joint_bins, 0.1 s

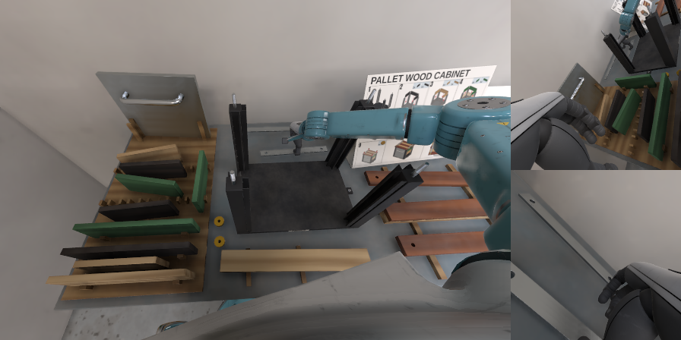R joints 81 48 -100 89 35 -50 80, 595 -294 8, 0 0 -100, 98 -20 0, 31, tips 16 14 112, 16 77 108, 6 43 74. L joints 56 100 -28 103 125 -77 -41, 402 437 341, 1 0 -100, -64 77 0, 37, tips 15 -21 124, 24 -73 126, 6 -73 125. Torso joints 240. Base. Head -16 56. Camera 165 -20 554, 54 -15 -82, -27 -96 0

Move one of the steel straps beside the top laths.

128 130 128 132 127 128 128 67 128 126 128 128 128 128 128 128 128 128 128 128 128 128 128 128 100 128 128 128 128 128 128 128 128 128 128 128 128 128 128 128
